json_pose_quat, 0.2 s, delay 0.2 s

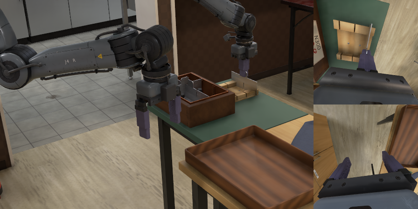R 464 3 260, 0 0 -100, 0 100 0, 94. L 135 791 76, 0 0 -100, 25 97 0, 1. Base. Camera 1261 -749 807, -67 62 -41, 70 71 -6
{"right": {"position": [0.464, 0.003, 0.260], "rotation": [0.000, 0.000, 1.000, 0.000], "gripper": 0.094}, "left": {"position": [0.135, 0.791, 0.076], "rotation": [0.002, -0.126, -0.992, 0.000], "gripper": 0.001}, "base": [0.000, 0.000, 0.000]}

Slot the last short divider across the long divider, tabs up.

{"left": {"position": [0.135, 0.792, 0.086], "gripper": 0.000}}
